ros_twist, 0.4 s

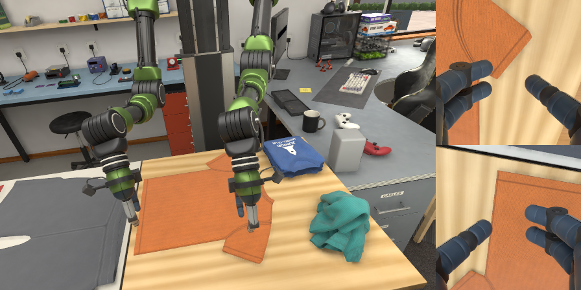R 650 -303 137, 0 0 -100, -97 -25 0, 31, tips 0 -24 145, 12 24 147, -12 24 147. L 727 -18 138, 0 1 -100, 100 0 0, 31, tips 0 25 145, 12 -23 147, -12 -23 147. Base. Camera 1134 -121 632, -83 9 -55, 15 99 -7

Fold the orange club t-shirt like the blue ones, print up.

right_twist: {linear: {x: -0.001, y: 0.002, z: -0.091}, angular: {x: 0.00, y: 0.00, z: 0.00}}
right_gripper: {position: 0.031}
right_thumb: {thumb_x: 0.000, thumb_y: 0.000, thumb_z: 0.000}
right_index: {index_x: 0.000, index_y: 0.000, index_z: 0.000}
right_middle: {middle_x: 0.000, middle_y: 0.000, middle_z: 0.000}
left_twist: {linear: {x: 0.000, y: 0.001, z: -0.092}, angular: {x: 0.00, y: 0.00, z: 0.00}}
left_gripper: {position: 0.030}
left_thumb: {thumb_x: 0.000, thumb_y: 0.000, thumb_z: 0.000}
left_index: {index_x: 0.000, index_y: 0.000, index_z: 0.000}
left_middle: {middle_x: 0.000, middle_y: 0.000, middle_z: 0.000}
cmd_vel: {linear: {x: 0.000, y: 0.000}, angular: {z: 0.000}}
